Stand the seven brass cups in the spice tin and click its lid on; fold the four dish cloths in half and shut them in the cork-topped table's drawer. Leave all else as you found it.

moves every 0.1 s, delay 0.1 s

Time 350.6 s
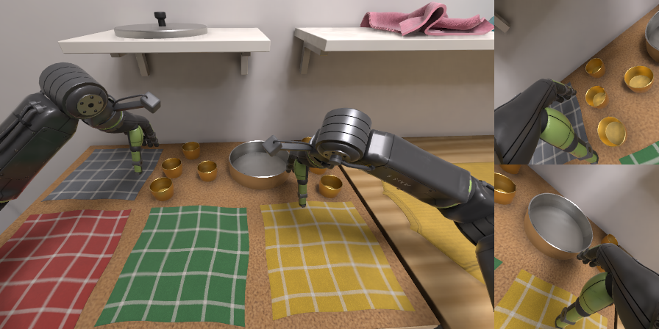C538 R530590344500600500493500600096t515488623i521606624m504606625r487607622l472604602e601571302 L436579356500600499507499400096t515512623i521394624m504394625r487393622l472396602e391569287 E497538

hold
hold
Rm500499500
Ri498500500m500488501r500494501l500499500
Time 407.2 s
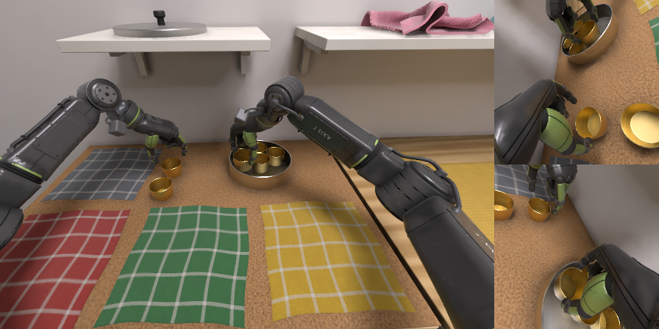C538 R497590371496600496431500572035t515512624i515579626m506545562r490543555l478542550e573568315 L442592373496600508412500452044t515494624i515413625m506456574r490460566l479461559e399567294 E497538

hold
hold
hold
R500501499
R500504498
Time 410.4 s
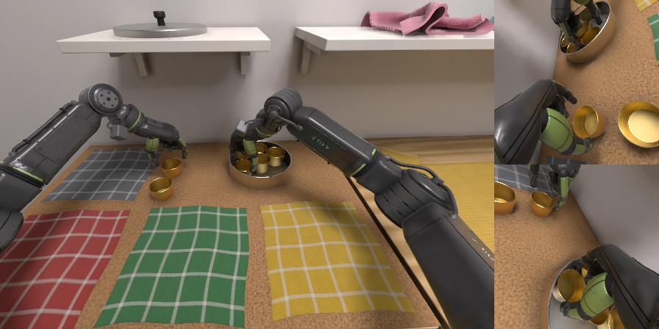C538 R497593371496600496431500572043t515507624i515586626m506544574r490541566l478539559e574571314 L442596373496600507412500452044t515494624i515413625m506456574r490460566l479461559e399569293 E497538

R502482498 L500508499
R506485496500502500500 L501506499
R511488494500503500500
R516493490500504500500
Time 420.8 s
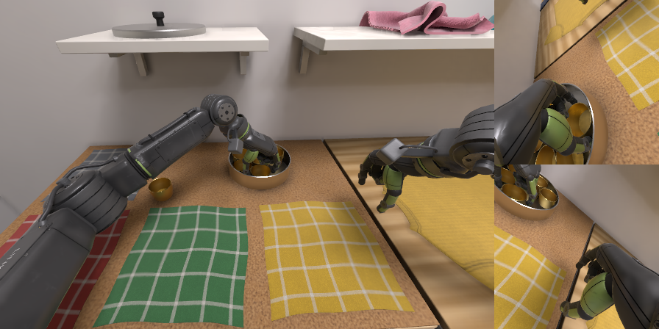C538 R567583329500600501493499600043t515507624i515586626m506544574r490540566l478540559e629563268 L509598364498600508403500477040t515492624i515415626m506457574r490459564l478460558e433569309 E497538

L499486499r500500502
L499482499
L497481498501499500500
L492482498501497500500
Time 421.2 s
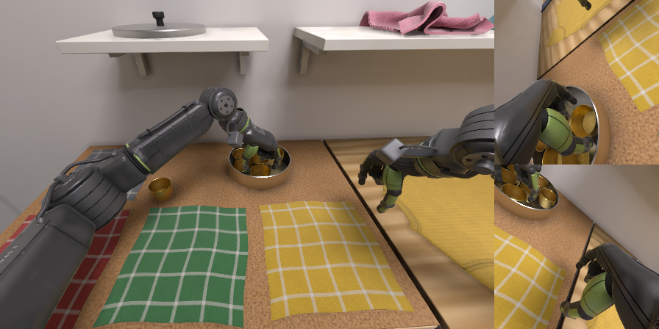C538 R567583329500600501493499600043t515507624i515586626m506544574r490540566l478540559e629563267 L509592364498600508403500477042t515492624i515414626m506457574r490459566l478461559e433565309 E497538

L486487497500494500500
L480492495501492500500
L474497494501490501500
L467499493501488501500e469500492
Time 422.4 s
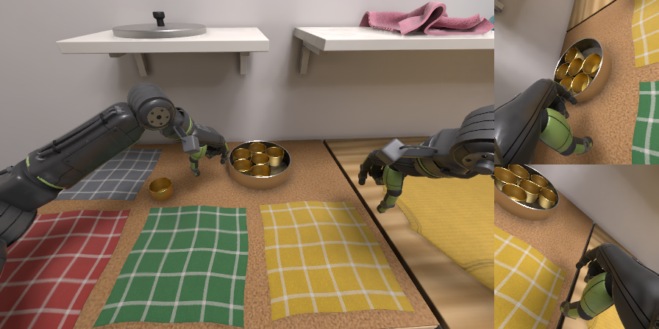C538 R567583329500600501493499600043t515507624i515586626m506544574r490540566l478540559e629563267 L473588357490599510426499433042t515492624i515414626m506457574r490459566l478461559e401565296 E497538

L464500493501488501500
L467502493500492500500
L468504493500495500500
L469505494
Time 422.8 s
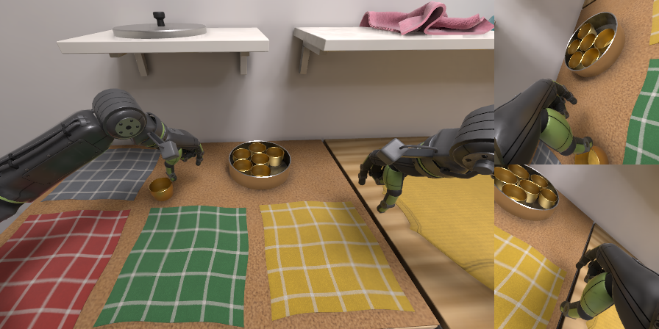C538 R567583329500600501493499600043t515507624i515586626m506544574r490540566l478540559e629563268 L458589354487599510438500421042t515492624i515414626m506457574r490459566l478461559e392566288 E497538

L471505494500499501500e482498481
L475505494
L480503495
L486502497
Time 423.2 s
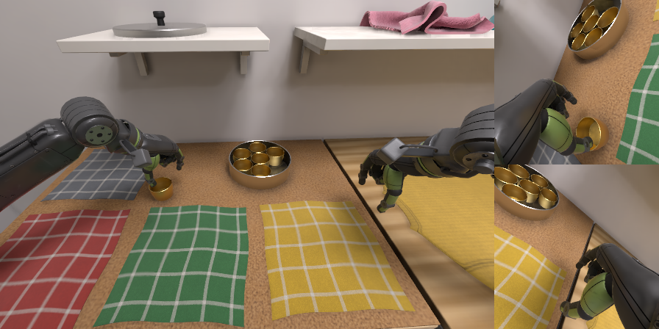C538 R567582329500600501493499600043t515507624i515586626m506544574r490540566l478540559e629563268 L445591351486598510441500420042t515492624i515414626m506457574r490459566l478461559e383566279 E497538

L492501498
L497500499
hold
hold
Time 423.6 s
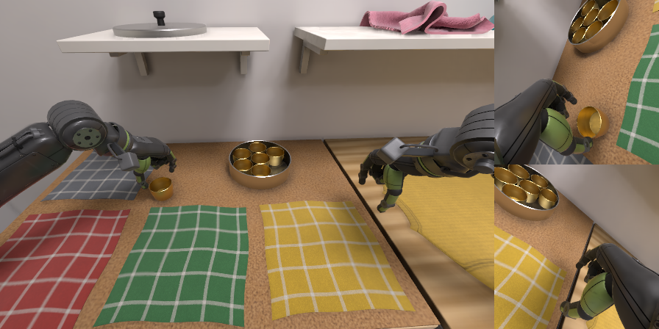C538 R567582329500600501493499600043t515507624i515586626m506544574r490540566l478540559e629563268 L442592351486599510440500420042t515492624i515414626m506457574r490459566l478461559e382566277 E497538

hold
hold
L500499500
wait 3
L500504498t500503500i500498500
L500508497
L499511497501500499500
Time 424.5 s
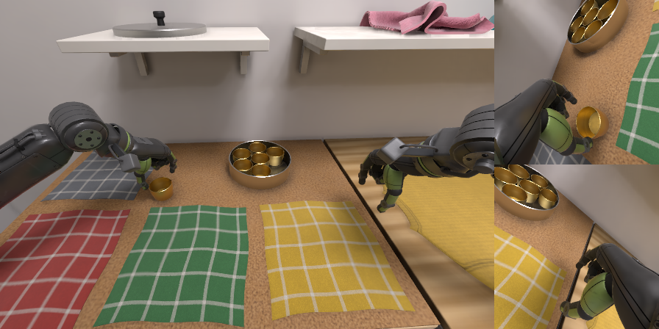C538 R567583329500600501493499600043t515507624i515586626m506544574r490540566l478540559e629563268 L442593351486598510440500420044t515493624i515413626m506457574r490459566l478461559e382567277 E497538

L499511497
L500510498500500500500
L500508499
L500505500
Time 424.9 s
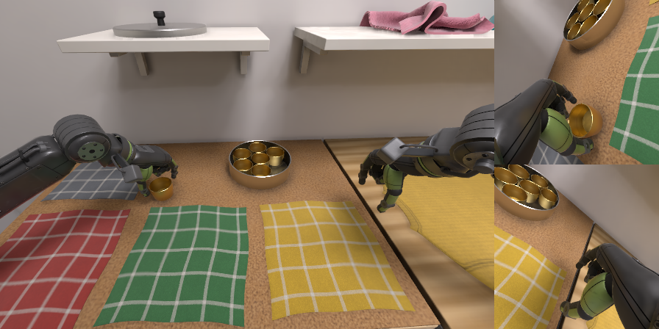C538 R567582329500600501493499600043t515507624i515586626m506544574r490540566l478540559e629563268 L442598350486599510440500420046t515495624i515412626m506457574r490459566l478461559e381569276 E497538

hold
L500499499
hold
Lt500494500i500504500
hold
Li500504500
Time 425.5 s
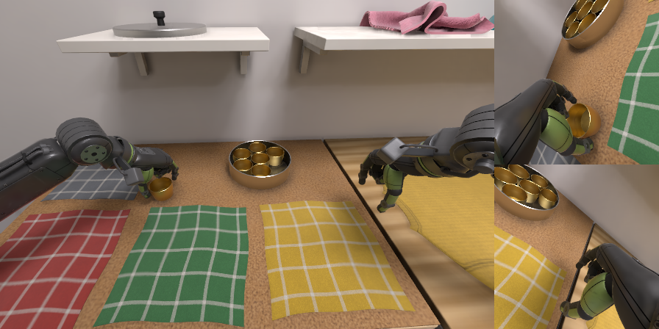C538 R567582329500600501493499600043t515507624i515586626m506544574r490540566l478540559e629563268 L442599350486599510440500420042t515492624i515414626m506457574r490459566l478461559e381569276 E497538

Lt500495500i500504500
Li500504500
Lt500496500i500505500
Lt501499500i501502500l501500500
Lt501493500i501507500m500500499r500500499l501500499
Lt501487499i501512499m500500497r500500497l501500497
Lt501486498i501514498
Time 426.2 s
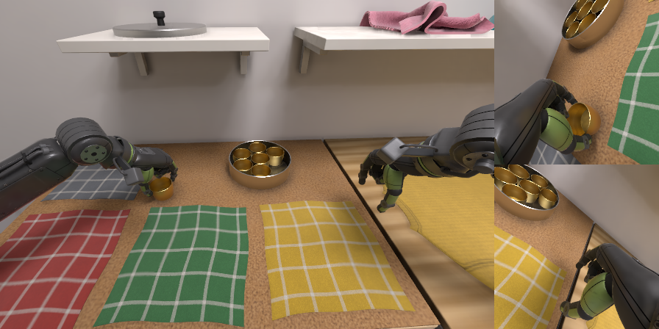C538 R567582329500600501493499600043t515507624i515586626m506544574r490540566l478540559e629563268 L442599350486599510440500420034t515487624i515419626m506457573r490459565l479461559e381569275 E497538

Lt500485498i501515498m500500497r500500497
Li501515498m500500497r500500497l501500498
Lm500500497l501499498
Lt501485498m500500497r500500497l500499498
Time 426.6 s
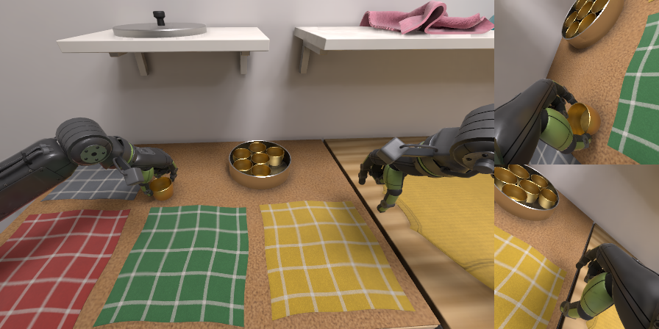C538 R567582329500600501493499600043t515507624i515586626m506544574r490540566l478540559e629563268 L442599350486599510440500420033t515486624i515420625m506456569r490460561l479461556e381569275 E497538

Lm500500497r500500497l500500498
L500498499
L500494499m500500497r500499497l500499498
L500487499
L500479500
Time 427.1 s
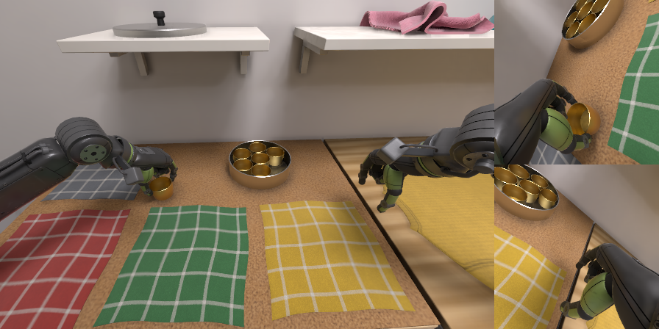C538 R567582329500600501493499600043t515507624i515586626m506544574r490540566l478540559e629563268 L442597350486599510440500420033t515486624i515420625m506456565r490459558l479460552e381569276 E497538

L502473500m500499498r499499499l500499499
L509471501500499500500
L517473503
L526482506500498500500
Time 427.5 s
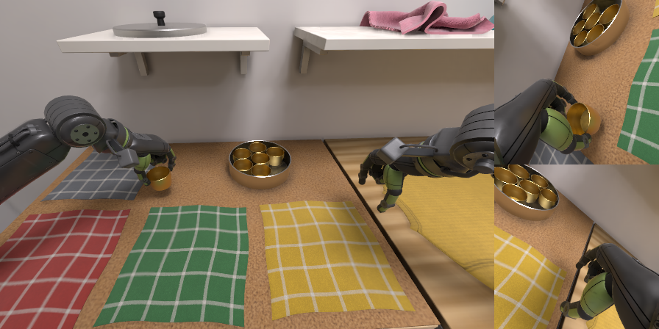C538 R567582329500600501493499600043t515507624i515586626m506544574r490540566l478540559e629563268 L445587351486599510441500419034t515486624i515420625m506455563r490458556l478458551e385564281 E497538

L533490508
L538496509500498500500
L541498510501497500500
L543499510501497500500e531494525
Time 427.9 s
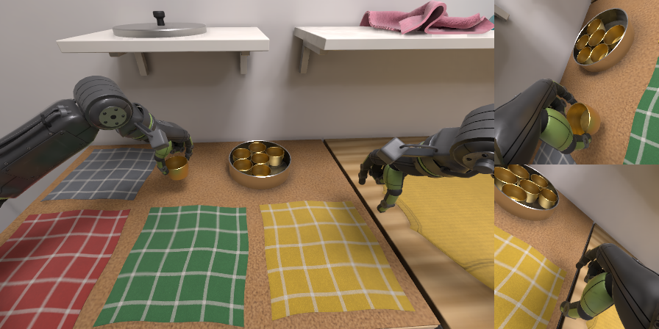C538 R567583329500600501493499600043t515507624i515586626m506544574r490540566l478540559e629563268 L457583354486599510443500418034t515486624i515420625m506455562r490458556l478458551e392563289 E497538

L543498510500498500500e532492523
L542498510500498500500
L543498510501497500500
L542499510501497500500
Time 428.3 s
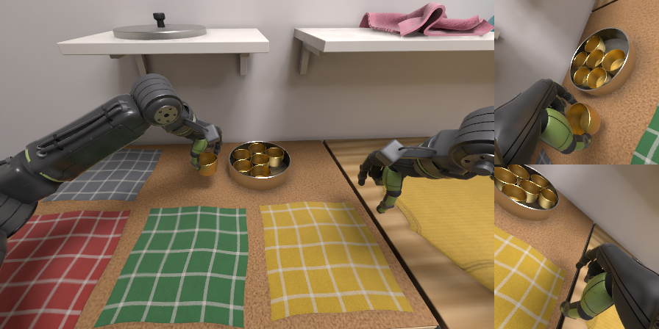C538 R567583329500600501493499600043t515507624i515586626m506544574r490540566l478540559e629563267 L478584360485599509447500415034t515486624i515420625m506455562r490458556l478458551e411561302 E497538

L542498510
L542498510500498500500
L542498510501497500500
L542499509501497499500
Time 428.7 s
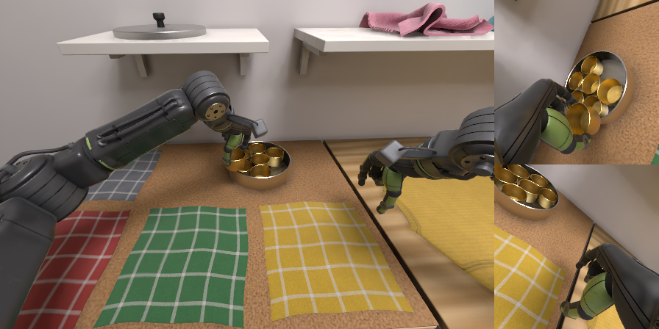C538 R567583329500600501494499600043t515507624i515586626m506544574r490540566l478540559e629563267 L494584364485598508449500414034t515486624i515420625m506455562r490458556l478458551e424559307 E497538

L541499509501498499500
L539498509501498500500e540489503
L535498508501498500500
L529498507e532489499
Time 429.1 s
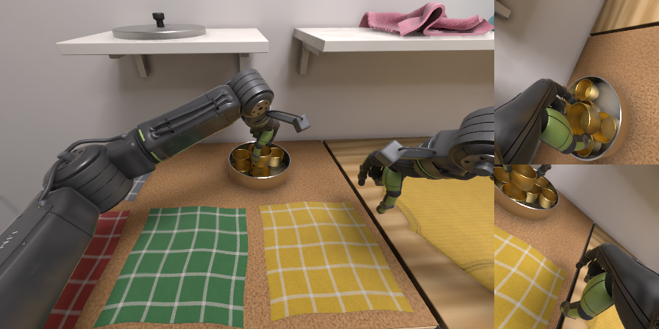C538 R567583329500600501493499600043t515507624i515586626m506544574r490540566l478540559e629563267 L513583370484598508453500412034t515486624i515420625m506455562r490458556l478458551e445555310 E497538

L523499505500499499500e526488498
L515503503e517489498
L509508501501499500500e508493498
L503513501e502496499
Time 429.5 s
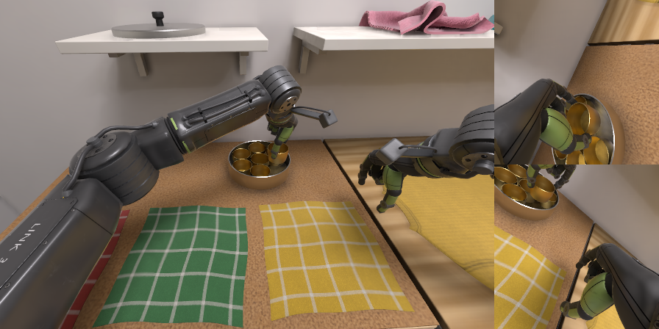C538 R567583329500600501494499600043t515507624i515586626m506544574r490540566l478540559e629563268 L522584372485599508454500411034t515486624i515420625m506455562r490458556l478458551e452551310 E497538

L500515499e499497500
L498513499e498501500
L499508499e499503500
L499504499
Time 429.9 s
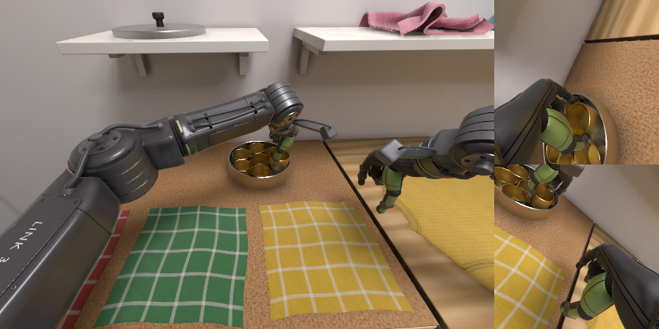C538 R567583329500600501493499600043t515507624i515586626m506544574r490540566l478540559e629563268 L523590372484598508455500411034t515486624i515420625m506455562r490458556l478458551e452550310 E497538

hold
hold
L499499499
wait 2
L499502499499500499500
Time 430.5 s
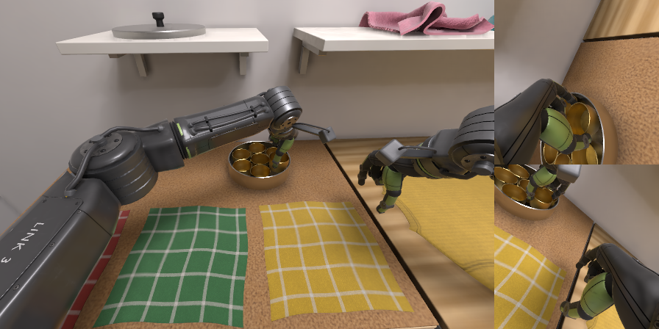C538 R567583329500600501493499600043t515507624i515586626m506544574r490540566l478540559e629563268 L523592372484598508455500411034t515486624i515420625m506455562r490458556l478458551e452551310 E497538

L499505499
L498507500
L498507499
L499507499
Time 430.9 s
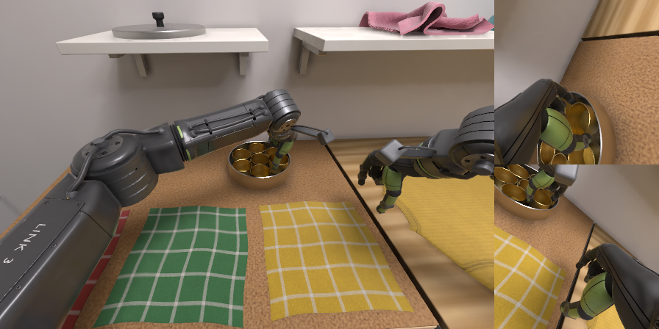C538 R567583329500600501493499600043t515507624i515586626m506544574r490540566l478540559e629563268 L523594372485599507455500411034t515486624i515420625m506455562r490458556l478458551e452552310 E497538

L499507499
L499507499
L499506499
hold
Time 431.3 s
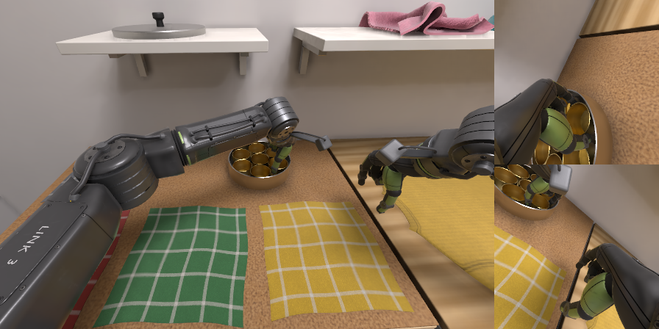C538 R567583329500600501493499600043t515507624i515586626m506544574r490540566l478540559e629563268 L523598372485599507455500411034t515486624i515420625m506455562r490458556l478458551e451554310 E497538

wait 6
Lt501492499i501507499
Lt500499500i500501500
Lt500502500i500498500
Lt500503500i500497500
Lt500503500
hold
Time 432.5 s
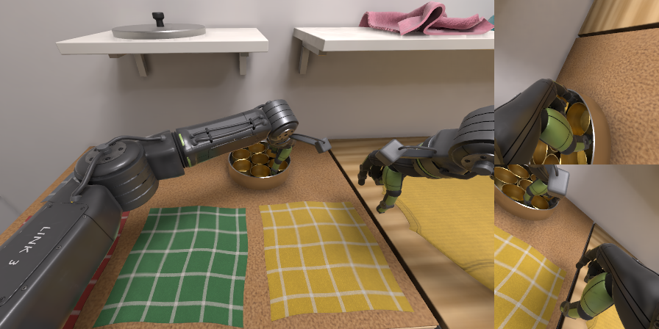C538 R567583329500600501493499600043t515507624i515586626m506544574r490540566l478540559e629563268 L523598372485599508455500411039t515490624i515416625m506455562r490458556l478458551e451555310 E497538

Lm500501504r500501504l500502502
Lm500502507l501502503
Lm500501509r501503504l501502505
Lr500501505l500500504
Lm500499505l500500502
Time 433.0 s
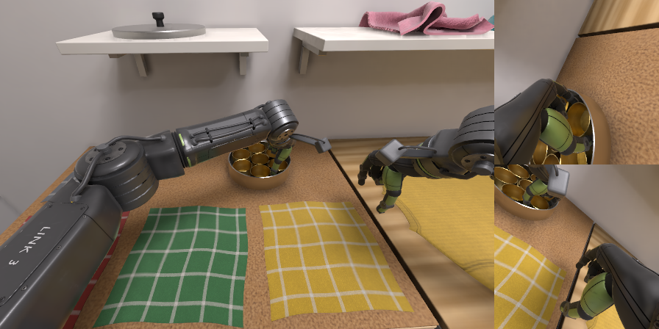C538 R567583329500600501493499600043t515507624i515586626m506544574r490540566l478540559e629563268 L523598372485599508455500411039t515491624i515416625m506457570r490460561l479461555e451555310 E497538

L499496498r500499503l500500502
L499492498r500500502
L499488499r500500502l500500502
L499486499
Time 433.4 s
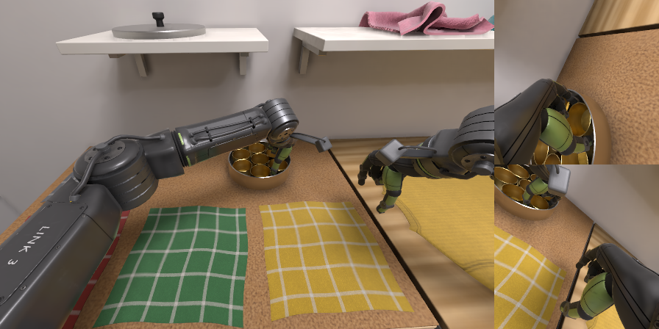C538 R567583329500600501493499600043t515507624i515586626m506544574r490540566l478540559e629563268 L523597372485599508455500411040t515491624i515416625m506456574r490460565l478461558e451553310 E497538

L499485499
L499485499l501500501
L498485498
L497485497
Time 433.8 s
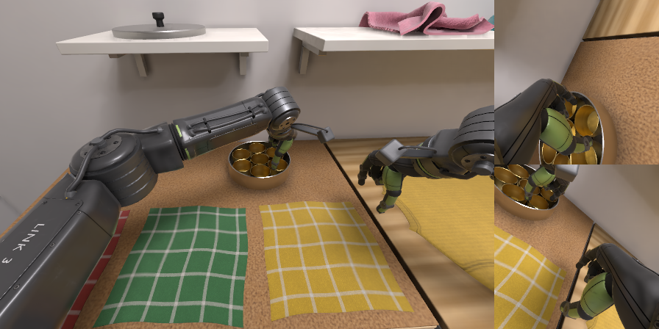C538 R567583329500600501493499600043t515507624i515586626m506544574r490540566l478540559e629563268 L523591372485599507455500411040t515491624i515416625m506456574r490460566l479461559e452550310 E497538

L495487496500499500500
L492488494e494488499
L488489490500498499500e487485499
L482488485499497498500
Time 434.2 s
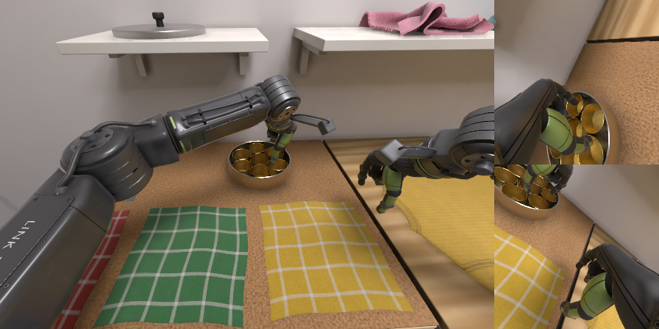C538 R567583329500600501493499600043t515507624i515586626m506544574r490540566l478540559e629563268 L521586371485599507455500410040t515491624i515416625m506456574r490460566l479461559e450547309 E497538

L475486480499497498500
L470484476499496498500
L468482474499496498500
L467481473498495498500
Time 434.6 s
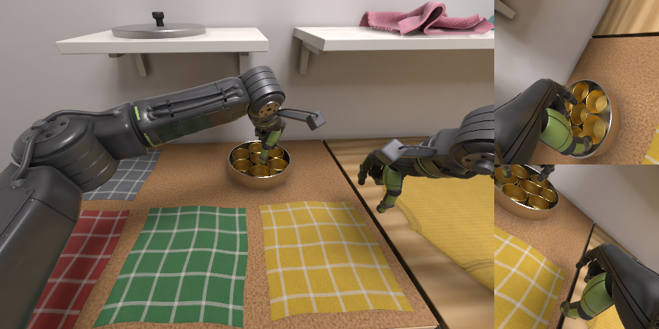C538 R567583329500600501493499600043t515507624i515586626m506544574r490540566l478540559e629563268 L512581363487599506460501408040t515491624i515416625m506456574r490460566l479461559e437543308 E497538

L466481473498495498500
L465480474499496498500e467490489
L464479476499496498500e466488486
L464478478498496498500
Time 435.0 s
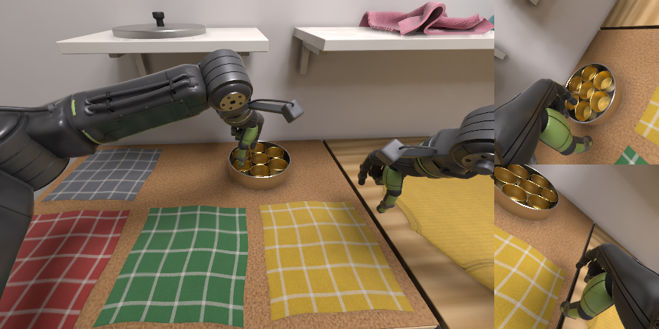C538 R567583329500600501493499600043t515507624i515586626m506544574r490540566l478540559e629563268 L496572351491599504467501406040t515491624i515416625m506456574r490460566l479461559e418539303 E497538

L464476480498496497500
L463475483499496497500
L462474485499496498500e471489480
L463474486498496498500e473487478
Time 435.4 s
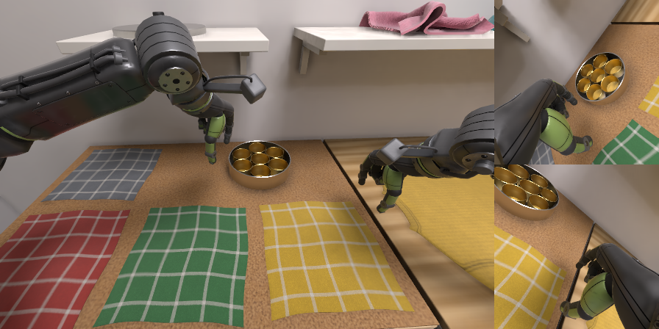C538 R567583329500600501493499600043t515507624i515586626m506544574r490540566l478540559e629563268 L481562343495600502473501404040t515491624i515416625m506456574r490460566l479461559e405535295 E497538

L465474487499496498500
L467475488499496498500
L470478489499497498500
L475483491499498498500
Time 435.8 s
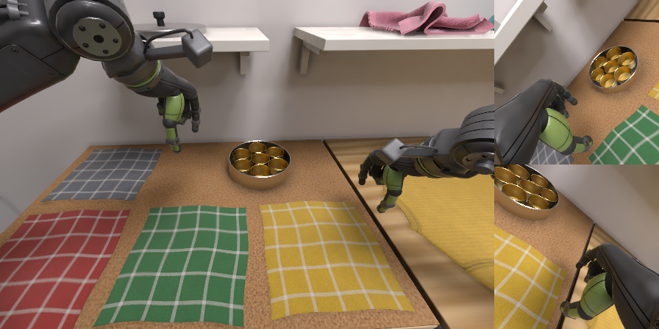C538 R567583329500600501493499600043t515507624i515586626m506544574r490540566l478540559e629563268 L467551337498600501478500402040t515491624i515416625m506456574r490460566l479461559e396533287 E497538

L481487493
L487490496500499500500
L493494497500499500500
L497497498
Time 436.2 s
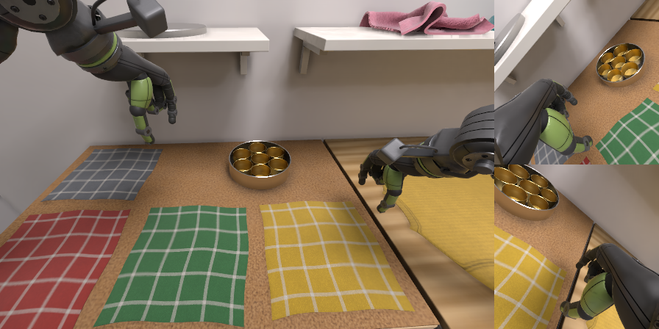C538 R567583329500600501493499600043t515507624i515586626m506544574r490540566l478540559e629563268 L460546335499600500480500402040t515491624i515416625m506456574r490460566l479461559e393532283 E497538

hold
hold
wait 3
L500500500
hold
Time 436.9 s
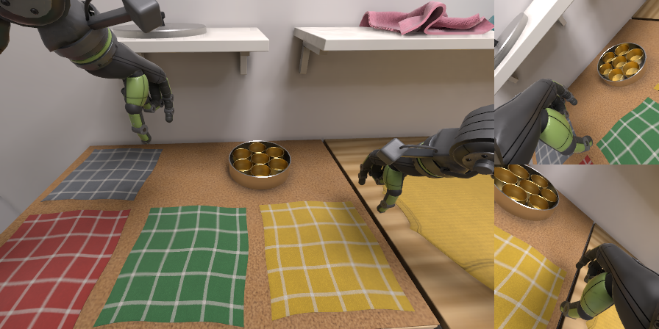C538 R567583329500600501493499600043t515507624i515586626m506544574r490540566l478540559e629563268 L460546335499600500480500402040t515491624i515416625m506456574r490460566l479461559e393532283 E497538

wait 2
R500498499 L499498499
R500494499e500495501 L499494499e499494499
R499488499e499489501 L499488499e499488499
R499483499e500483501 L499483499e499483499
